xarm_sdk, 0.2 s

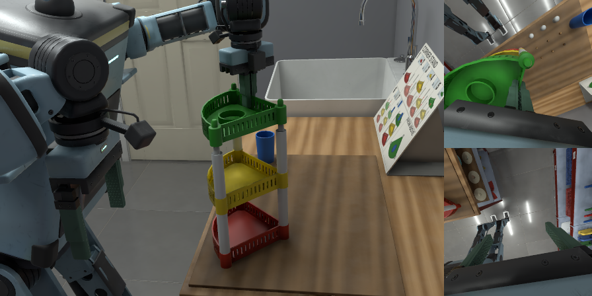R 268 -373 327, 0 0 -100, 0 -100 0, 110. L 394 150 309, 0 0 -100, 71 71 -1, 3. Base. Camera 551 -901 676, -19 89 -41, 98 18 -7
right.set_servo_cartesian([267.8, -373.4, 326.8, -179.9, -0.1, 0.0])
right.set_gripper_position(850)
left.set_servo_cartesian([393.9, 150.2, 308.7, -179.6, 0.0, 134.9])
left.set_gripper_position(20)
base.move(0.0, 0.0, 0.0)

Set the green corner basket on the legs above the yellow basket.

right.set_servo_cartesian([267.7, -373.3, 326.9, -179.9, -0.1, 0.0])
left.set_servo_cartesian([393.9, 150.4, 299.1, -179.5, 0.1, 134.9])
left.set_gripper_position(0)
base.move(0.0, -0.1, 0.0)
